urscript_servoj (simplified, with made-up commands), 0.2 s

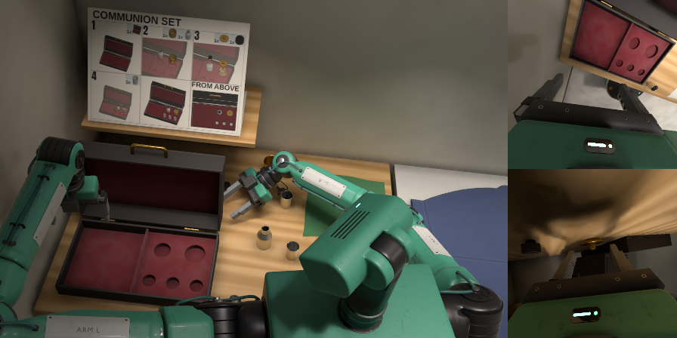R joints 62 3 -71 56 -66 63 -76, 627 186 38, -28 80 -52, -94 -33 0, 67. L joints 22 106 -11 110 108 -96 16, 409 553 299, 0 0 -100, 0 -100 0, 110. Torso joints 598. Base. Camera -386 285 1355, 66 -11 -75, -9 -99 6
right: servoj([1.0872, 0.0501, -1.2452, 0.9751, -1.1597, 1.1058, -1.3240])
right: rq_move(99)
left: servoj([0.3864, 1.8582, -0.1905, 1.9186, 1.8927, -1.6698, 0.2820])
left: rq_move(0)
set_torso([0.598])
set_base([0.000, 0.000, 0.0000])

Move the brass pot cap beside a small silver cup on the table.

right: servoj([1.0726, 0.0114, -1.2556, 0.9463, -1.1712, 1.0811, -1.3317])
set_base([0.000, 0.000, 0.0002])
